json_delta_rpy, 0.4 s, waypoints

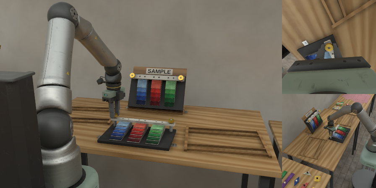R 548 10 72, 0 0 -100, 95 -31 0, 27. Base. Camera -618 -448 533, 92 26 -28, 27 -96 -1

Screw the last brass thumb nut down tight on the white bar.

{"arm": {"position": {"x": -0.1, "y": 0.0, "z": 0.1}, "rotation": {"roll": 0.0, "pitch": 0.0, "yaw": -54.7}, "grip": 0.16}, "base": {"forward": 0.0, "left": 0.2, "turn_left": 0.0}}
